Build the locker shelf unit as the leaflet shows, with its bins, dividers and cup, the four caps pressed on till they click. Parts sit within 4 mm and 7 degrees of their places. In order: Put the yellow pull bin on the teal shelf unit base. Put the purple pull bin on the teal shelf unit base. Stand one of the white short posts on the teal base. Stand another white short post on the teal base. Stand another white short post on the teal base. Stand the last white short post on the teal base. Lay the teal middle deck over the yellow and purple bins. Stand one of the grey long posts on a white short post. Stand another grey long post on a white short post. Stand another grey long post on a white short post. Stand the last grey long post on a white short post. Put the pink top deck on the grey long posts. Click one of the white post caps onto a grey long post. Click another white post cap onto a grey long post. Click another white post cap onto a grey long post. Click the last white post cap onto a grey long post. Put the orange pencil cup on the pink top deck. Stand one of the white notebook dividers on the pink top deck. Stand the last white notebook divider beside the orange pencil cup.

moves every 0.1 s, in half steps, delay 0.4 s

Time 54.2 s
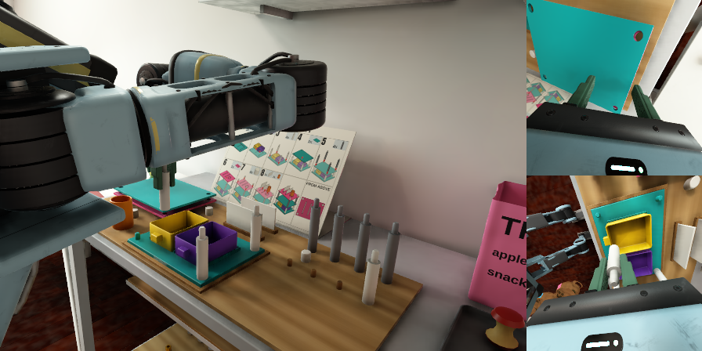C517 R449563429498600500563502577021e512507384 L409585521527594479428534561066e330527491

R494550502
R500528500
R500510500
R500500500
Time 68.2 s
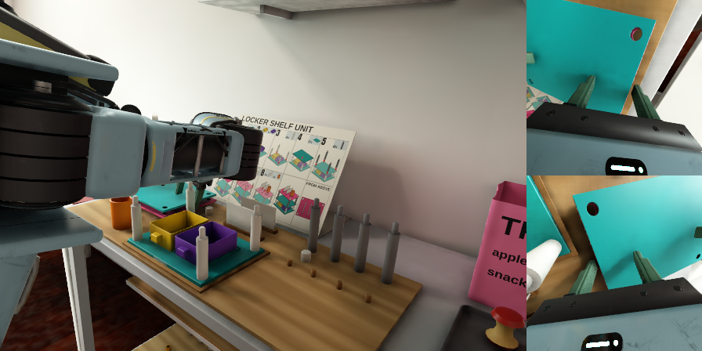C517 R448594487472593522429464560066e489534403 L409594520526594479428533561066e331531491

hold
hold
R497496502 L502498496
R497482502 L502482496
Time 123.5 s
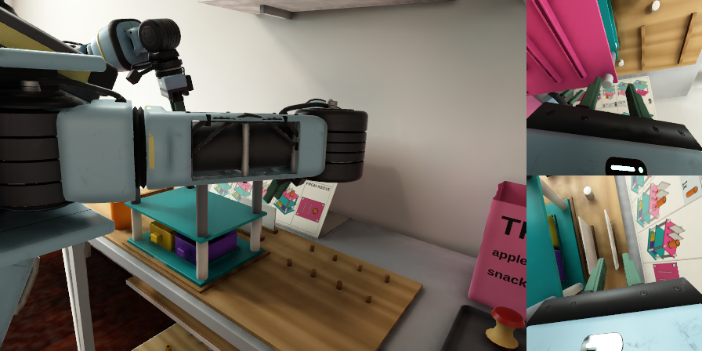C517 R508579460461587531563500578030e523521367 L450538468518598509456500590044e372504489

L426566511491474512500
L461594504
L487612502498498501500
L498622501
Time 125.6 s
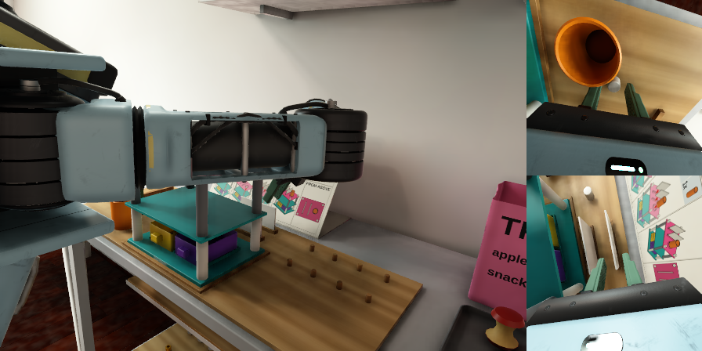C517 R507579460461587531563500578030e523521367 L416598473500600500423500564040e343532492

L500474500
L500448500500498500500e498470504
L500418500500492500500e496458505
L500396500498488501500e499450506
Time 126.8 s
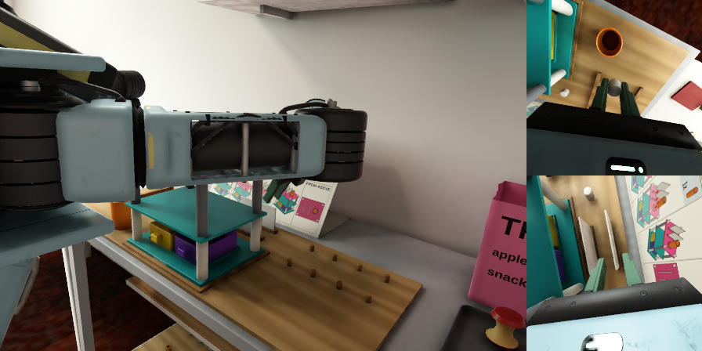C517 R507579460461587531563500578030e523521367 L417568473500600501415500553021e343517494

L546472398498478501500
L544484399498482501500e586464478
L536492418499488498500e566468478
L525496444499494498500
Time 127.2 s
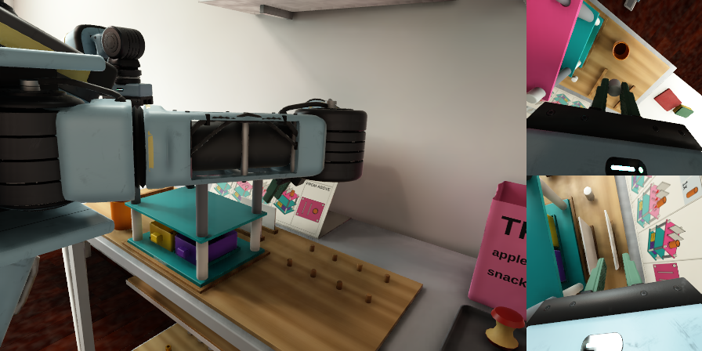C517 R507579460461587531563500578030e523521367 L421543463500600501405500531021e352505493

L513500470
hold
hold
hold
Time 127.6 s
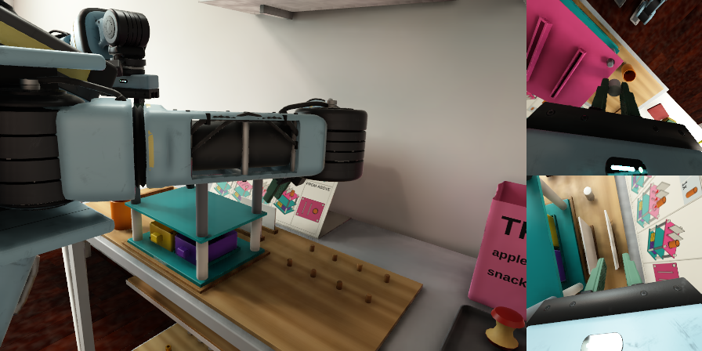C517 R508579460461587531563500578030e523521367 L430538443500600501402499518021e370497488

L498506494497498500500
L498512487496498501500
L499518488
L499522496
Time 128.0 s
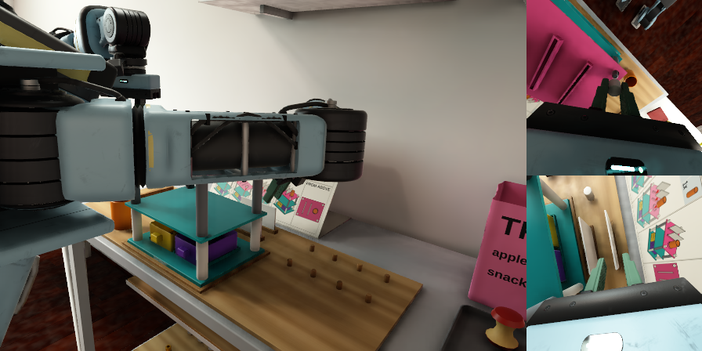C517 R507579460461587531563500578030e523521367 L432538439500600500401500517021e373496487

L500524500499500498500
L500524500
L500522500
L500520500
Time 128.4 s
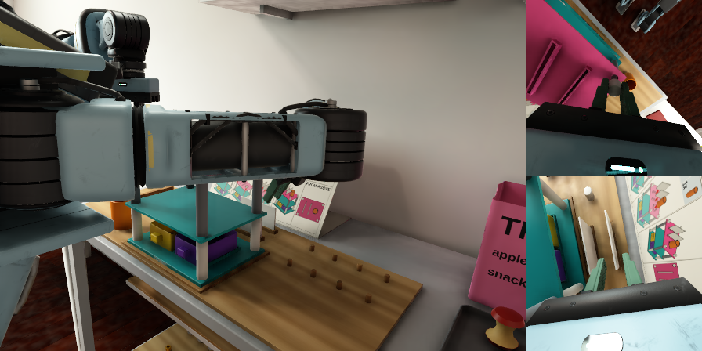C517 R507579460461587531563500578030e523521367 L432540437500600498401500516021e374497487

L500518500
L498520501
L500520503
L500518503
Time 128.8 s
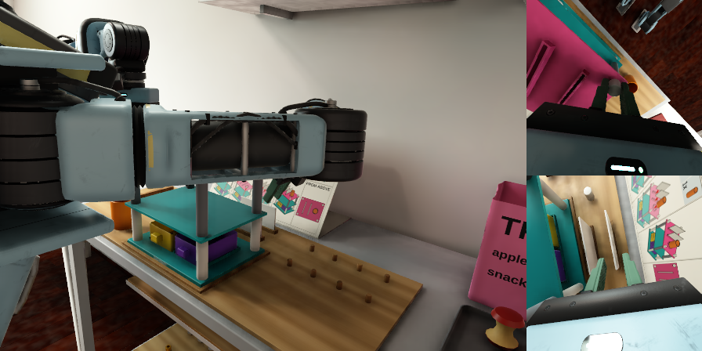C517 R507579460461587531563500578030e523521367 L432545437500600498401501516021e374500488

L500510503
L498502501
L500496500
L500490500
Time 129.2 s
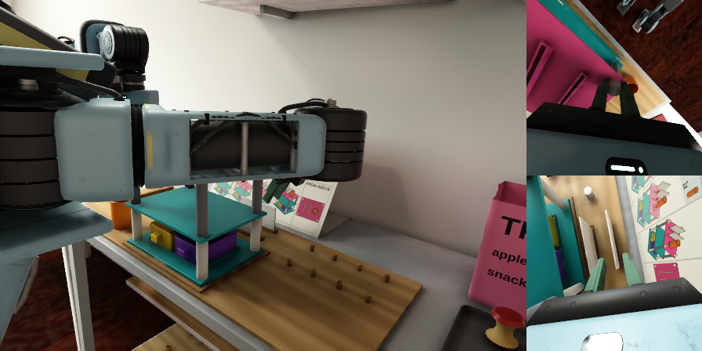C517 R507579460461587531563500578030e523521367 L432546437501600498401501516021e373501488

L500490500
hold
hold
L502502499
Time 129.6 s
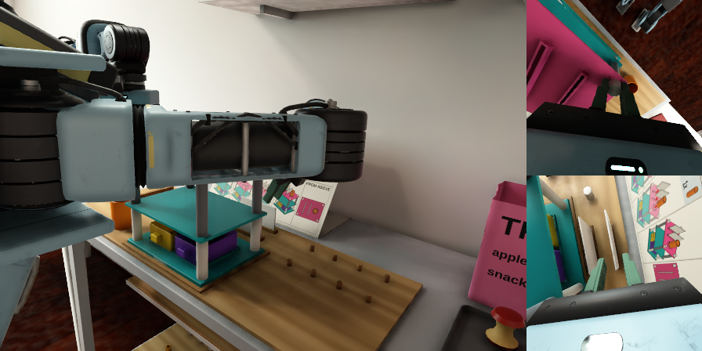C517 R507579460461587531563500578030e523521367 L432546437500600498401500516021e374501488

L500506500500500500523
hold
hold
hold
L500496500
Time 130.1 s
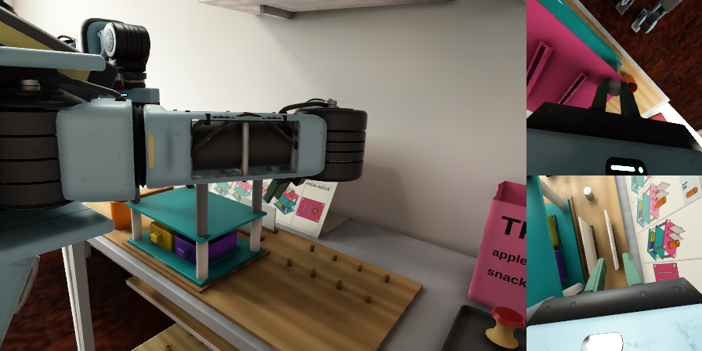C517 R507579460461587531563500578030e523521367 L432545437500600498401500516021e374500488

L500476500
L500454500
L502454503497492500500
L508466511494484499500
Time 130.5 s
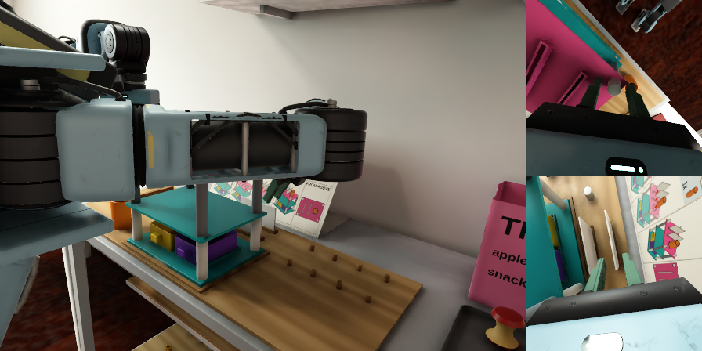C517 R507579460461587531563500578030e523521367 L431546437500600498401500516044e374500488

L526478538493474500500
L542486566490466500496
L556494588487462500500
L563498600487462500500e501508502
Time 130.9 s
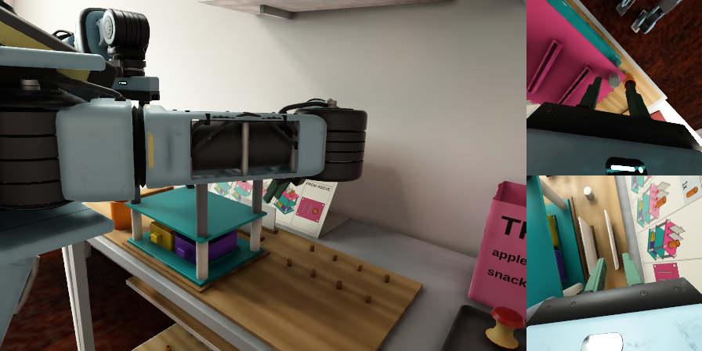C517 R507579460461587531563500578030e523521367 L432538437500600497401500514044e373497487

L565500603486456498500
L568500604486450495500
L568512604488448494500
L567528599488452494500
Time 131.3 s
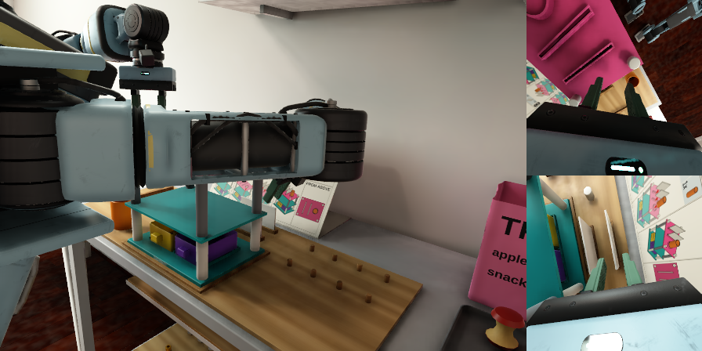C517 R507579460461587531563500578030e523521367 L440535450501599490400501491040e372498488

L555558583491466494500
L544588565496480495500e520544500
L527610540e510550503
L513620518e504556505
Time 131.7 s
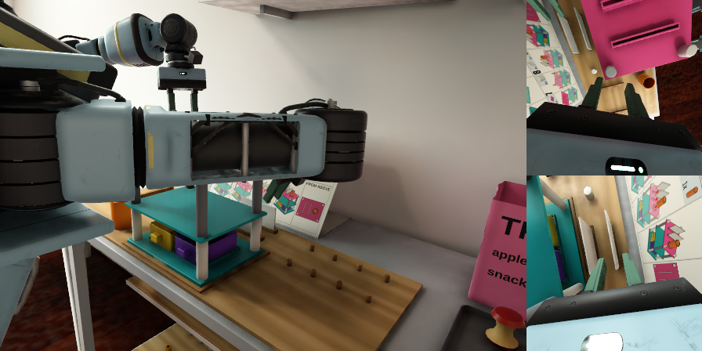C517 R507579460461587531563500578030e523521367 L452535469507598482408500461040e375501488

L504626505e496560505
L500626500e495562504
L500610497e498554501
L504594495e503546498
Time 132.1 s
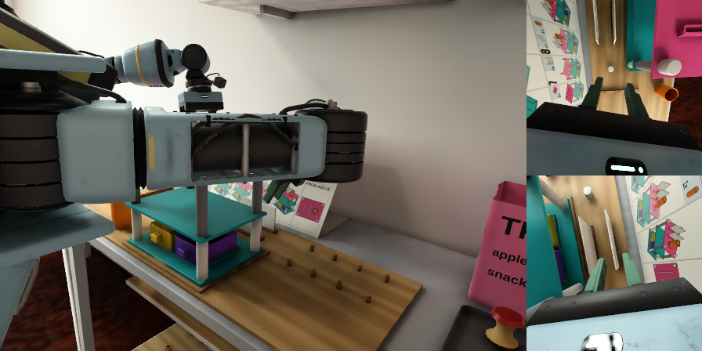C517 R507579460461587531563500578030e523521367 L463552486514597478419499442040e380510487

L505572494
L507554492
L504530495
hold
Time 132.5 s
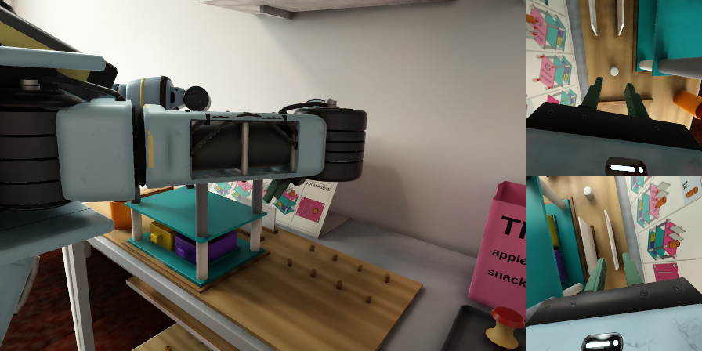C517 R507579460461587531563500578030e523521367 L464578487514597479418500442040e380523488

hold
hold
L501526492
L504552485503500500500
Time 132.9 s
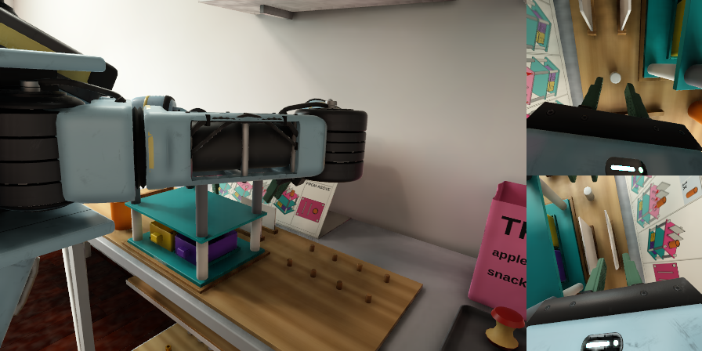C517 R507579460461587531563500578030e523521367 L465590485515597479418500442040e381529487

L506552485
L507532492502500499472
L502516496
hold
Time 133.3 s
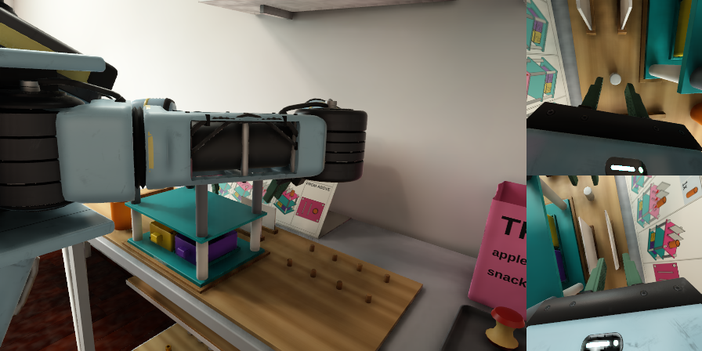C517 R507579460461587531563500578030e523521367 L465594484515597479418500442040e381530487

hold
L501498502
L505482506
L509460516
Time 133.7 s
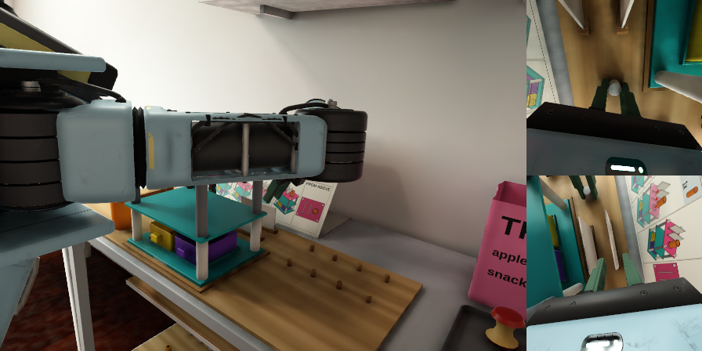C517 R507579460461587531563500578030e523521367 L466600483515597480418501443021e382534486

L518438527e518464497
L524422532500498500500e528454494
L518402524501496502500e519448496
L508386507500494500500e504442502
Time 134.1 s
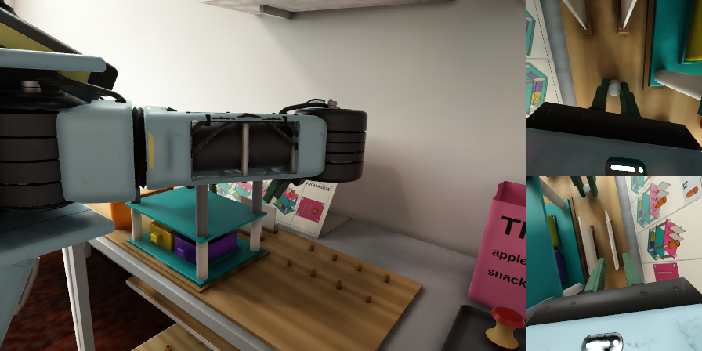C517 R507579460461587531563500578030e523521367 L466599483515597480418501442021e382533486

L503374500500492500500
L504374495498490501500
L512380476498490501500
L522390456500488500500
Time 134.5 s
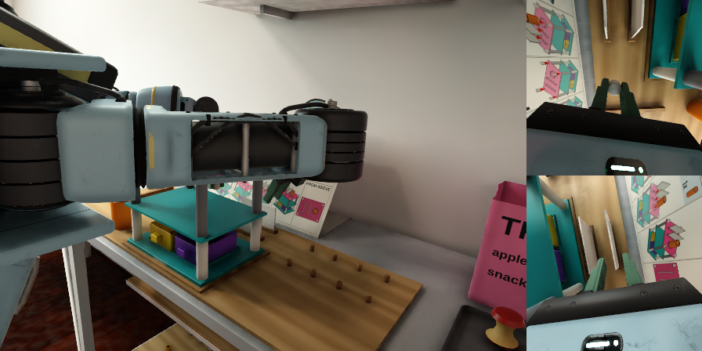C517 R508579460461587531563500578030e523521367 L470579489515597481419501441021e386525485

L534414429500488500500e530448477
L544438409498488501500e537458470
L552464396500488500500e545474466
Re500494500 L554480392500490500500e548482464
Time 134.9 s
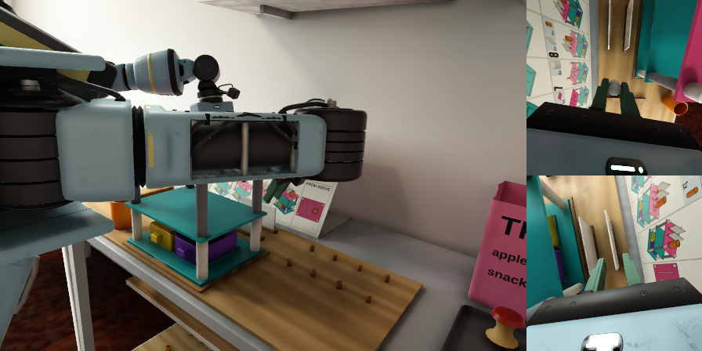C517 R507579460461587531563500578030e523521367 L472553486517597482424501435021e387512484

L554488389499490498500e552484459
L555488386499492498500e553484450
L551492389500492500500e559486443
L552490396500494500500e556488438
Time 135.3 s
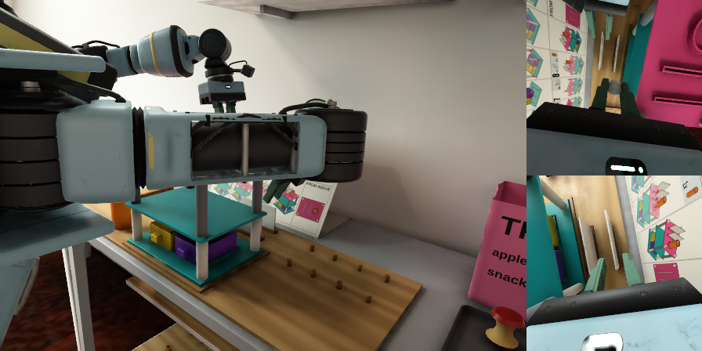C517 R507579460461587531563500578030e523521367 L482541466518597484431501428021e395503478

L540494417499496498500e544492449
L528496441499498498500
L514498472
L504498492
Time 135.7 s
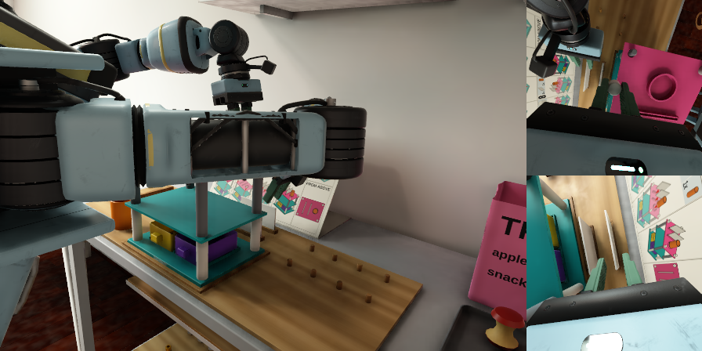C517 R507579460461587531563500578030e523521367 L493538442519597485435501424021e407499467

hold
hold
L506506495
L511514492501500502500
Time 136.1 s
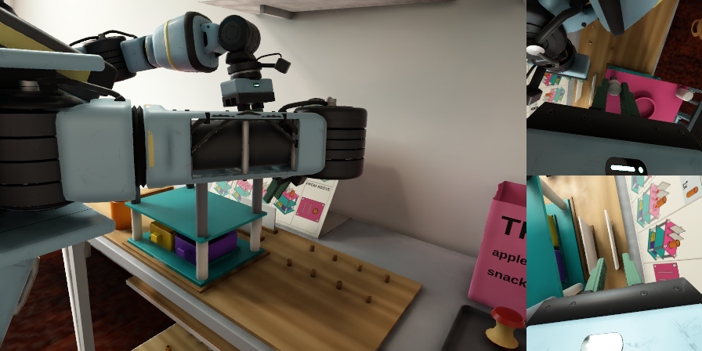C517 R507579460461587531563500578030e523521367 L499538431520597484436501423021e414498458

L510520493
L504522499
L501524502
L498524501
